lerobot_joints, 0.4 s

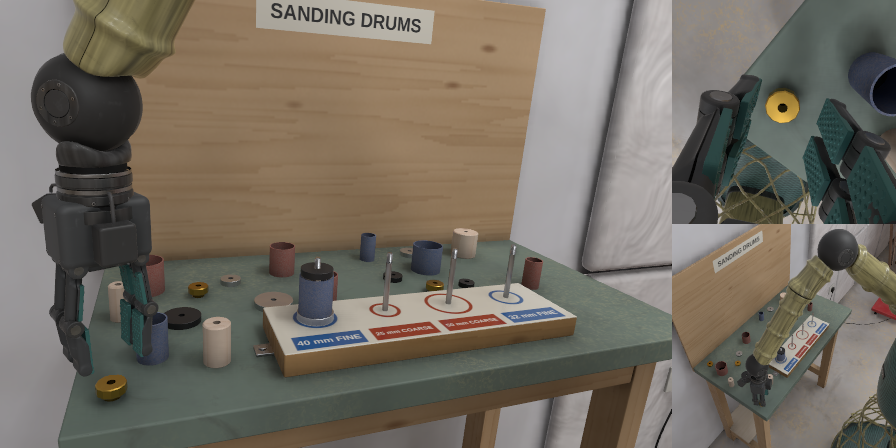R joints 135 -15 24 103 -13 -31 37, 668 100 924, 0 0 -100, 2 -100 0, 44. Torso joints 672. Camera 198 245 1180, 69 -67 -27, -68 -73 5
{"j1.pos": 134.9, "j2.pos": -15.4, "j3.pos": 24.1, "j4.pos": 102.7, "j5.pos": -12.7, "j6.pos": -31.4, "j7.pos": 37.3, "grip.pos": 39, "t1.pos": 672.1}

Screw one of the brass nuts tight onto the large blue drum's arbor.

{"j1.pos": 131.7, "j2.pos": -16.5, "j3.pos": 23.0, "j4.pos": 102.2, "j5.pos": -13.7, "j6.pos": -28.6, "j7.pos": 38.3, "grip.pos": 39, "t1.pos": 671.5}
